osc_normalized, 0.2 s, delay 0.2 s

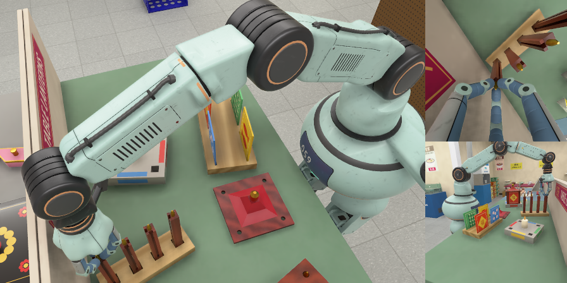R 656 122 977, 4 0 -100, -51 86 -1, 7, tips 0 -12 147, 10 6 147, -10 6 147. Base. Camera 540 428 1630, -22 -58 -78, -94 35 1

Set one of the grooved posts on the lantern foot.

[0.001, -0.002, -0.004, 0.000, 0.000, 0.000, 1.00, 0.000, 0.005, -0.003, -0.002, -0.005, -0.003, 0.000, 0.000, -0.002, 0.000, 0.000, 0.000]
